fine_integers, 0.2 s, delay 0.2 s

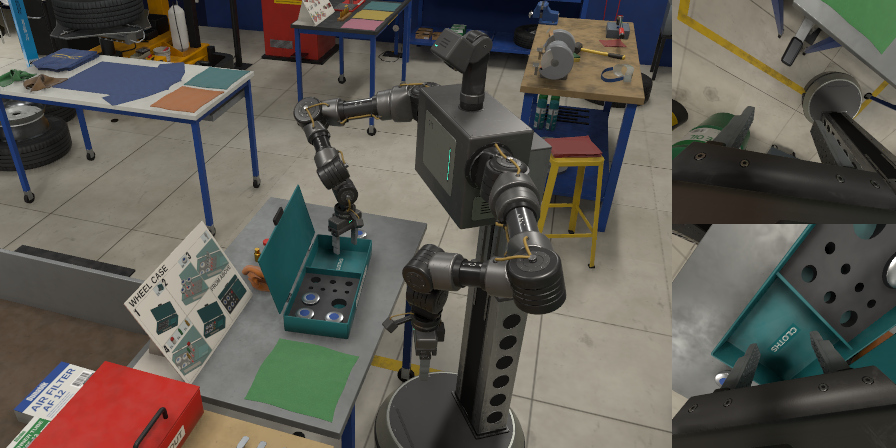R 344 -222 956, 0 1 -100, 87 50 0, 70. L 330 451 1071, 0 0 -100, -26 -97 0, 79. Base. Camera 773 1464 2168, -19 -82 -54, -97 24 -2
34358,-22232,95642,-15727,-27166,-92,7042,32988,45114,107106,31104,-4149,-45,7923,0,0,0

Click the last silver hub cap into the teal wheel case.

30338,-31030,95617,-18240,-25484,-25,7042,32966,45097,107125,31114,-4151,-42,7923,9,0,4
